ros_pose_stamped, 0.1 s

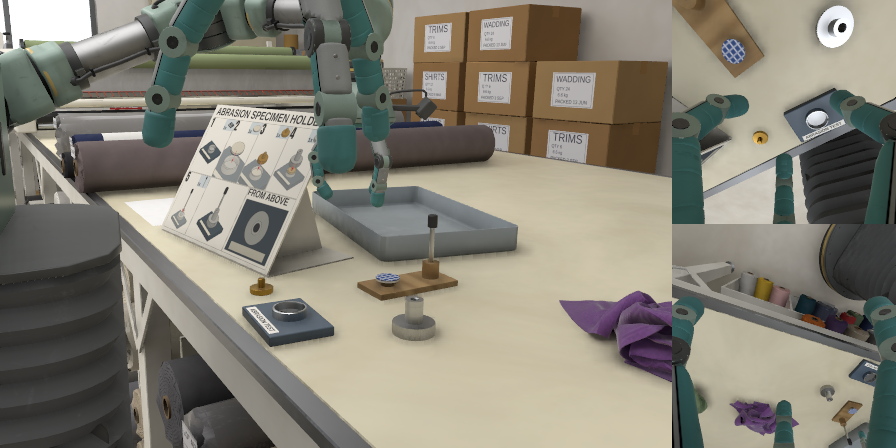R 325 -408 306, 0 0 -100, 0 100 0, 142, tips 0 -82 147, 71 41 147, -71 41 147. L 550 55 177, -1 0 -100, 11 -99 0, 77, tips 0 53 147, 38 -22 147, -38 -22 147. Base. Camera 227 -770 339, 32 92 -23, 94 -33 1
right_pose: {position: {x: 0.3253, y: -0.4082, z: 0.3061}, orientation: {x: 0.000, y: -1.000, z: -0.001, w: 0.001}}
right_gripper: {position: 0.1421}
right_thumb: {thumb_x: 0.0000, thumb_y: -0.0818, thumb_z: 0.1467}
right_index: {index_x: 0.0707, index_y: 0.0408, index_z: 0.1467}
right_middle: {middle_x: -0.0707, middle_y: 0.0408, middle_z: 0.1467}
left_pose: {position: {x: 0.5497, y: 0.0553, z: 0.1772}, orientation: {x: 0.998, y: 0.057, z: -0.004, w: 0.000}}
left_gripper: {position: 0.0774}
left_thumb: {thumb_x: 0.0000, thumb_y: 0.0529, thumb_z: 0.1470}
left_index: {index_x: 0.0379, index_y: -0.0215, index_z: 0.1469}
left_middle: {middle_x: -0.0379, middle_y: -0.0216, middle_z: 0.1469}
base: {forward: 0.0000, left: 0.0000, turn_left: 0.000}

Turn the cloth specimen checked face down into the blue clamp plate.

right_pose: {position: {x: 0.3254, y: -0.4086, z: 0.3059}, orientation: {x: 0.000, y: -1.000, z: -0.001, w: 0.000}}
left_pose: {position: {x: 0.5793, y: 0.0920, z: 0.1380}, orientation: {x: 0.997, y: 0.074, z: -0.001, w: -0.003}}
left_gripper: {position: 0.0634}
left_thumb: {thumb_x: 0.0000, thumb_y: 0.0449, thumb_z: 0.1470}
left_index: {index_x: 0.0329, index_y: -0.0195, index_z: 0.1469}
left_middle: {middle_x: -0.0329, middle_y: -0.0195, middle_z: 0.1469}
base: {forward: -0.0002, left: 0.0000, turn_left: 0.000}
